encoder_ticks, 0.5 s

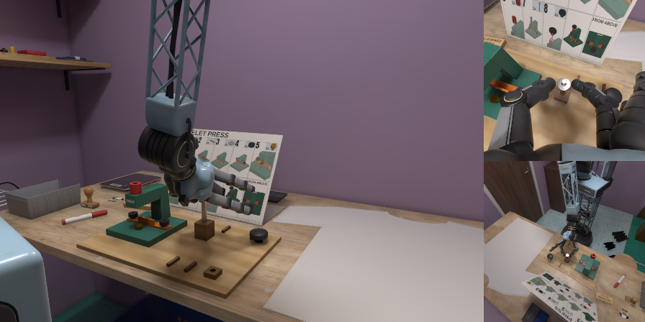R joints -16 51 17 122 8 -43 72, 692 379 127, 67 40 -63, 51 -86 0, 28, tips 0 -29 175, 30 124 157, 0 23 178, -30 125 157. Torso joints 695. Base. Camera 140 -244 405, 73 65 -21, 66 -75 0
1864,2625,2240,3434,2138,1560,2867,28,0,-29,175,30,124,157,0,23,178,-30,125,157,695,0,0,2048

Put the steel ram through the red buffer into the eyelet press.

1864,2625,2240,3434,2138,1560,2867,7,0,-19,174,30,120,161,0,7,174,-30,120,161,695,0,0,2048
